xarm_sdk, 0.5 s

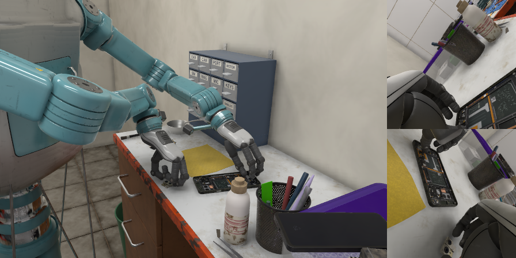R 406 76 2, -5 -11 -99, 91 -40 0, 19, tips 16 23 107, 17 71 108, 6 43 74. L 594 160 25, 37 -9 -93, -72 61 -34, 21, tips 15 -29 124, 21 -65 125, 4 -65 125. Camera 655 -542 398, -27 90 -35, 96 29 1
right.set_servo_cartesian([406.2, 75.8, 1.8, 179.9, 7.0, 66.1])
right.set_gripper_position(171)
right.move_thumb(16.4, 22.8, 106.7)
right.move_index(16.8, 71.0, 107.7)
right.move_middle(6.1, 43.3, 74.1)
left.set_servo_cartesian([594.2, 159.5, 25.4, -159.6, 9.1, -126.9])
left.set_gripper_position(189)
left.move_thumb(14.9, -29.1, 124.5)
left.move_index(21.1, -65.4, 125.1)
left.move_middle(4.2, -65.5, 125.3)

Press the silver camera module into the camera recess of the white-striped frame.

right.set_servo_cartesian([406.3, 75.9, -1.1, 179.9, 7.0, 66.1])
right.set_gripper_position(173)
right.move_thumb(16.4, 22.6, 106.8)
right.move_index(16.5, 71.1, 108.1)
right.move_middle(6.1, 43.4, 74.8)
left.set_servo_cartesian([593.1, 160.3, 21.2, -159.9, 9.0, -126.9])
left.set_gripper_position(254)
left.move_thumb(16.9, -22.2, 125.5)
left.move_index(21.0, -65.7, 125.1)
left.move_middle(4.2, -65.7, 125.3)
